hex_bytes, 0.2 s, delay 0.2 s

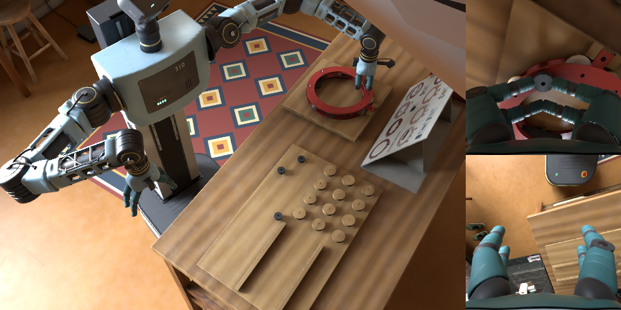R -304 1034 620, 0 100 0, 78 0 62, 112, tips 19 -66 131, 19 66 131, -19 66 131, -19 -66 131. L 390 1197 1154, 0 100 1, -20 1 -98, 18, tips 19 17 107, 19 -18 108, -19 -5 107, -19 5 107. Base. Camera 1248, -6 81 58, 100 7 0

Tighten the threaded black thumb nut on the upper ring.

80080080080080080000080080080080080080080080080080080080080B7A68037FE808CF9F7D800800800800800800800800800800800800800800800
